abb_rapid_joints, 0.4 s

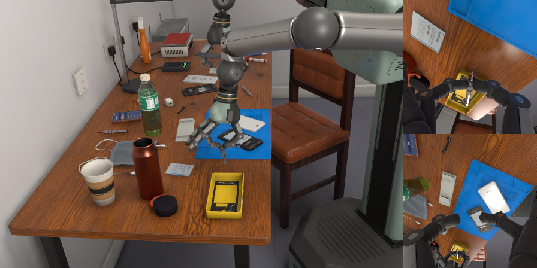R joints 136 56 -122 125 -78 15 -25, 471 -289 213, 17 0 -99, -99 0 -17, 29, tips 0 -24 129, 23 102 130, 0 22 131, -23 102 129. L joints 105 6 -113 87 -74 2 164, 586 30 84, 22 12 -97, -97 12 -21, 5, tips 0 13 130, 23 -98 133, 0 -9 130, -23 -98 133. Torso joints 630. Base. Camera 946 1081 770, -24 -84 -49, -94 32 -8
T_ROB_R: MoveAbsJ [135.6,56.2,-122.0,125.1,-77.9,14.7,-25.1], vmax, fine, tool0;
T_ROB_R: g_MoveTo 28.7;
T_ROB_R: Set_thumb [0.0,-24.0,129.0];
T_ROB_R: Set_index [23.0,102.3,129.6];
T_ROB_R: Set_middle [0.0,22.4,130.6];
T_ROB_R: Set_ring [-23.0,102.5,128.9];
T_ROB_L: MoveAbsJ [104.8,5.9,-112.8,86.6,-74.3,1.8,163.8], vmax, fine, tool0;
T_ROB_L: g_MoveTo 4.7;
T_ROB_L: Set_thumb [0.0,13.4,129.7];
T_ROB_L: Set_index [23.0,-97.9,132.6];
T_ROB_L: Set_middle [0.0,-9.0,130.5];
T_ROB_L: Set_ring [-23.0,-98.2,132.7];
Set_torso [629.7];
Set_base [0.0,0.0,0.0];

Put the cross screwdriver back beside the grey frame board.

T_ROB_R: MoveAbsJ [135.7,56.2,-121.9,125.2,-77.9,14.7,-25.0], vmax, fine, tool0;
T_ROB_R: g_MoveTo 28.6;
T_ROB_R: Set_thumb [0.0,-23.9,128.8];
T_ROB_R: Set_index [23.0,102.6,129.4];
T_ROB_R: Set_middle [0.0,22.3,130.6];
T_ROB_R: Set_ring [-23.0,102.2,129.6];
T_ROB_L: g_MoveTo 0.0;
T_ROB_L: Set_thumb [0.0,1.7,122.0];
T_ROB_L: Set_index [23.0,-97.7,132.9];
T_ROB_L: Set_middle [0.0,8.0,119.3];
T_ROB_L: Set_ring [-23.0,-98.4,132.5];
Set_base [2.6,-9.0,-11.9];
